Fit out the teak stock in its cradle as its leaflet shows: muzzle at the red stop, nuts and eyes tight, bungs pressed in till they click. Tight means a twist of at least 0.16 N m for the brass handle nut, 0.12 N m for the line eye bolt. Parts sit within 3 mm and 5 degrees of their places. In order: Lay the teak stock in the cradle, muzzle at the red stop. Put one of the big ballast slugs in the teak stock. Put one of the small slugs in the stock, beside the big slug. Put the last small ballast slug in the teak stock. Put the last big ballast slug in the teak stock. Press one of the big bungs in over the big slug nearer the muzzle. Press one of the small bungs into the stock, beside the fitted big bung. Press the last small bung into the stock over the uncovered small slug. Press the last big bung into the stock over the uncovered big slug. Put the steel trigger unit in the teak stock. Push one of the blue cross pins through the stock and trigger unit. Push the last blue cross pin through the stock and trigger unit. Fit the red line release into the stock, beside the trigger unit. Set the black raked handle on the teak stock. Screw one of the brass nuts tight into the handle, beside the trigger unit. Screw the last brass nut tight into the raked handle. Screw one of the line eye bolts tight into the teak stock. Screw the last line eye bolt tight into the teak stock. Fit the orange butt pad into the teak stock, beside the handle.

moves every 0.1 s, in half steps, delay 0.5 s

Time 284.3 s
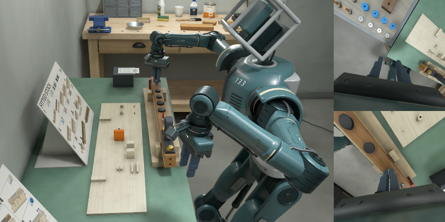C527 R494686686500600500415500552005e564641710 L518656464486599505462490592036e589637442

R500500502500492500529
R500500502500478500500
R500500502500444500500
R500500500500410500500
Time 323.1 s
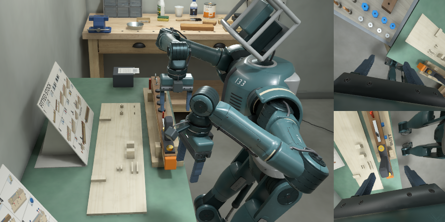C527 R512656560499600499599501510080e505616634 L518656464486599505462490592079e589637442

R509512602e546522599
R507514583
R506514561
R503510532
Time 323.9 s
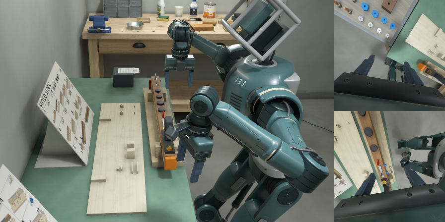C527 R517657606500600499599501510080e520621680 L518656464486599505462490592079e589637442

hold
hold
L500500502
hold
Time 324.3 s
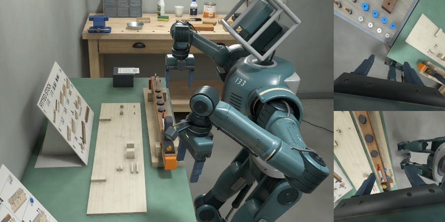C527 R517658609500600500599500510080e521621681 L518656464486599505462490592079e589637442

hold
hold
hold
hold
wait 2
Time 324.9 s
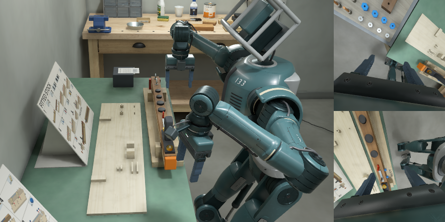C527 R517658609500600500599500510080e521621681 L518656464486599505462490592079e589637442

hold
hold
hold
hold
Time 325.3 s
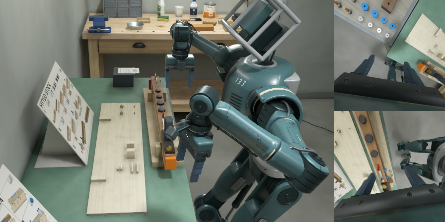C527 R517658609500600500599500510080e521621681 L518656464486599505462490592079e589637442

hold
hold
hold
hold
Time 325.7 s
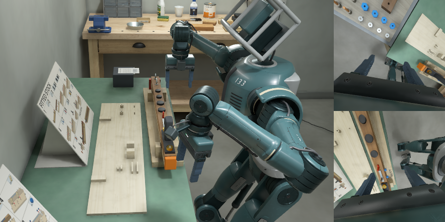C527 R517658609500600500599500510080e521621681 L518656464486599505462490592079e589637442

done
